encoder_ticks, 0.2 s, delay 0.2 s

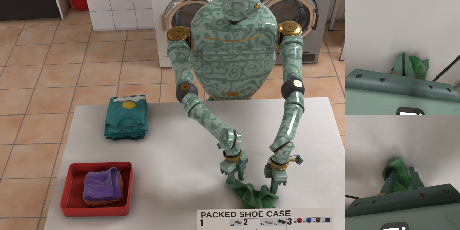R joints 96 -1 -85 39 -126 89 148, 693 -17 19, 17 13 -98, -72 70 -3, 36. L joints 95 0 -72 23 97 -89 -37, 738 117 16, 20 -10 -97, 98 10 19, 2. Torso joints 208. Base. Camera 1751 -129 1455, -70 -8 -71, -3 100 -8
3141,2034,1085,2488,613,3056,3729,36,3124,2053,1231,2308,3150,1033,1623,2,208,0,0,2048

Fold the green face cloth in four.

3132,2054,1083,2521,609,3050,3744,36,3124,2047,1231,2295,3149,1036,1615,0,208,0,0,2048
